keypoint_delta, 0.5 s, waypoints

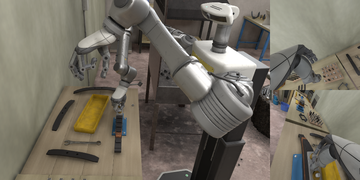R -53 790 1064, 0 100 2, -55 2 -83, 3, tips 18 38 122, 18 65 124, 7 49 68, -11 46 60. L -116 315 606, 0 100 0, 98 0 19, 49, tips 13 -18 134, 25 -83 135, 6 -83 135, -11 -44 71. Base. Camera 939, 3 52 86, 100 -5 0

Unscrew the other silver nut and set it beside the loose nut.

R499500499492500503506499488t500498500i500500500m500499500r500499500 L500500498t500500500i500500500m500500500r500500501 B500500499
